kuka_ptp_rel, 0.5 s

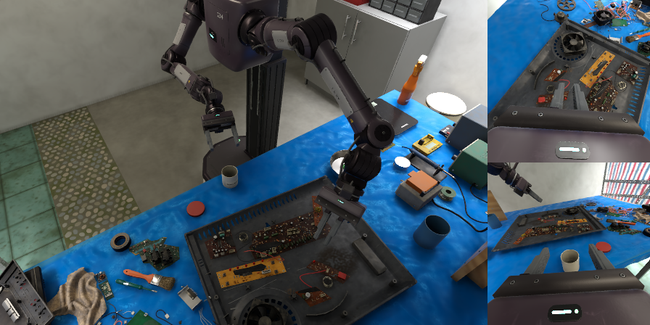R joints 41 -4 -85 92 -2 -30 -137, 337 369 875, 30 91 -29, 95 -31 0, 78. L joints -27 119 -75 63 53 17 -29, 316 815 892, 63 20 -75, 31 -95 0, 17. Torso joints 631. Camera 694 1017 1569, -38 -57 -73, -83 56 0

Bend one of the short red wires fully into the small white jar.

R: PTP_REL {A1 0.17, A2 -0.13, A3 -0.23, A4 -0.33, A5 0.17, A6 0.19, A7 0.16}
L: PTP_REL {A1 0.00, A2 0.04, A3 -0.11, A4 0.04, A5 0.10, A6 -0.04, A7 0.03}
SET_torso({t1 -44.3})
